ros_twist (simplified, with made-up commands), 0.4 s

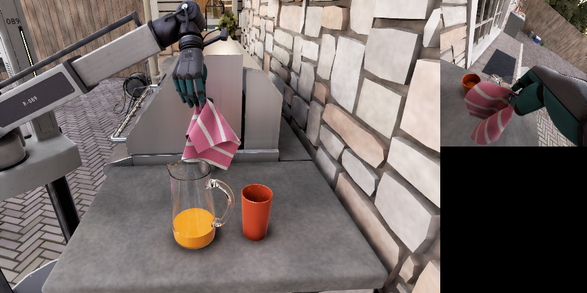R 594 390 339, 14 6 -99, 56 -83 3, 0, tips 19 48 117, 22 59 122, 4 43 119, -13 48 120, -28 50 106. Camera 1094 -80 564, -60 65 -46, 74 68 -1

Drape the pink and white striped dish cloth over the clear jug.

twist: {linear: {x: 0.061, y: -0.097, z: 0.029}, angular: {x: -0.27, y: -0.12, z: 0.00}}
gripper: {position: 0.000}
thumb: {thumb_x: 0.000, thumb_y: 0.000, thumb_z: 0.000}
index: {index_x: 0.000, index_y: 0.000, index_z: 0.000}
middle: {middle_x: 0.000, middle_y: 0.000, middle_z: 0.000}
ring: {ring_x: 0.000, ring_y: 0.000, ring_z: 0.000}
little: {little_x: 0.000, little_y: 0.000, little_z: 0.000}
